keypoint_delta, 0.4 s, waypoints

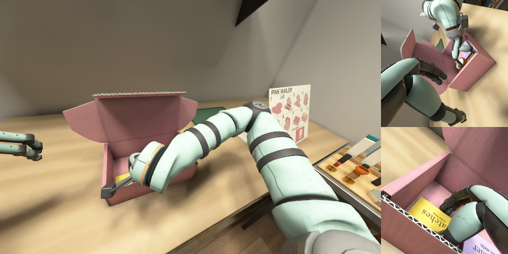R -114 370 214, -20 98 -6, -42 -3 91, 43, tips 13 11 105, 18 66 106, 4 67 105. L -276 222 130, 0 95 32, -82 19 -55, 61, tips 12 -3 104, 18 -76 105, 3 -76 105. Base. Head -32 22. Camera 390, 9 59 80, 99 -16 0

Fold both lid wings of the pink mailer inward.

R500484501501499496497499504t500499500i500502500m500502500 L500500500496501498503500503t500500500i500500500m500500500 B500500500
